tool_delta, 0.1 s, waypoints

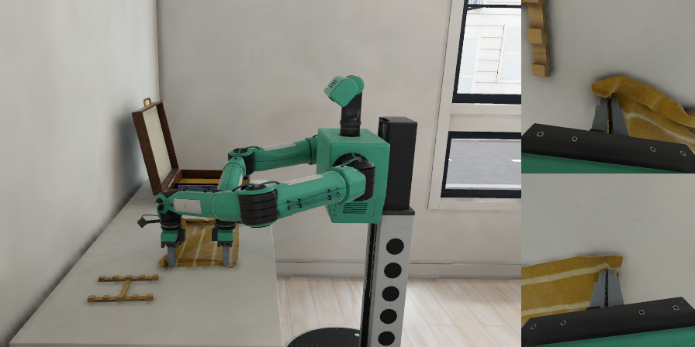R -103 673 1414, 0 100 -2, 1 -2 -100, 2. L -280 672 1403, -1 100 0, -2 0 100, 4. Base. Camera 686, 0 25 97, 100 -2 0

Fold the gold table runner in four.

R501497488502501500501 L500503490500501500499 B500500500
